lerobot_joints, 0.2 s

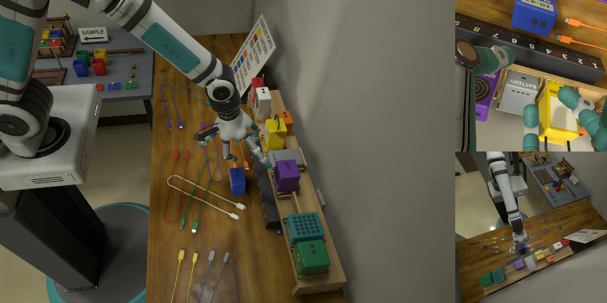R joints 1 22 116 0 29 -55, 584 -12 211, 23 -1 -97, 57 81 13, 60, tips 0 -38 147, 113 -37 129, 22 31 146, -22 30 147, -110 -36 132. Torso joints 702. Base. Camera 471 -574 906, 8 62 -78, 99 -12 1
{"j1.pos": 1.4, "j2.pos": 21.9, "j3.pos": 116.3, "j4.pos": 0.1, "j5.pos": 28.6, "j6.pos": -55.4, "grip.pos": 38, "thumb_x.pos": 0.0, "thumb_y.pos": -38.3, "thumb_z.pos": 146.7, "index_x.pos": 112.8, "index_y.pos": -36.8, "index_z.pos": 129.2, "middle_x.pos": 22.0, "middle_y.pos": 30.7, "middle_z.pos": 146.5, "ring_x.pos": -22.1, "ring_y.pos": 30.4, "ring_z.pos": 146.8, "little_x.pos": -109.7, "little_y.pos": -35.5, "little_z.pos": 132.1, "t1.pos": 702.1, "forward.pos": 0.0, "left.pos": 0.0, "turn_left.pos": 0.0}

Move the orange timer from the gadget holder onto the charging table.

{"j1.pos": 0.1, "j2.pos": 20.2, "j3.pos": 115.7, "j4.pos": -0.5, "j5.pos": 30.8, "j6.pos": -70.6, "grip.pos": 38, "thumb_x.pos": 0.0, "thumb_y.pos": -38.5, "thumb_z.pos": 146.4, "index_x.pos": 112.4, "index_y.pos": -36.8, "index_z.pos": 129.6, "middle_x.pos": 22.5, "middle_y.pos": 30.7, "middle_z.pos": 146.6, "ring_x.pos": -22.3, "ring_y.pos": 30.5, "ring_z.pos": 147.0, "little_x.pos": -112.1, "little_y.pos": -36.7, "little_z.pos": 129.7, "t1.pos": 702.1, "forward.pos": -0.2, "left.pos": 0.2, "turn_left.pos": 0.0}
